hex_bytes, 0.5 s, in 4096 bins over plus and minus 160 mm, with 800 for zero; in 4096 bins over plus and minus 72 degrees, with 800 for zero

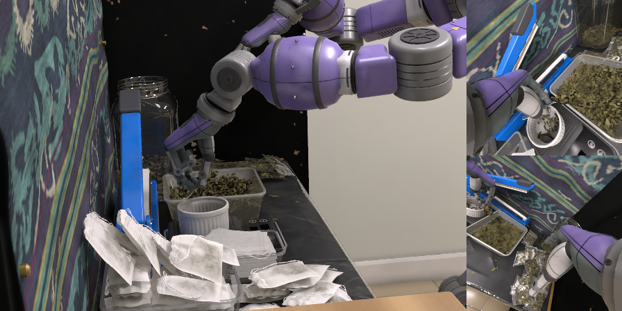R 48 269 1584, 0 100 0, -99 0 -11, 96, tips 15 -12 123, 21 106 124, 4 106 125, -13 107 122. L -84 393 1275, 8 99 9, 96 -5 -28, 2, tips 14 -38 124, 23 -54 126, 6 -55 125, -10 -43 56. Camera 501, -1 26 96, 100 5 0

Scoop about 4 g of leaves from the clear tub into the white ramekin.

8008008008008008000008008008008008008008008008008008008004A28E278781C7AC7B2FF4800800800800800800800800800800800800
